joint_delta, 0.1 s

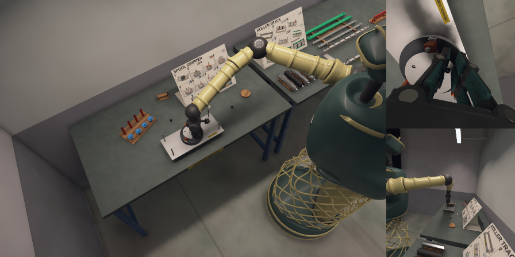R joints 102 -1 65 76 -71 -70 -128, 771 231 957, 1 0 -100, -31 95 0, 14. Torso joints 701. Base. Camera 266 916 2289, 34 -44 -83, -88 -47 -11

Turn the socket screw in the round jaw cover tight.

R459518557497440455267500
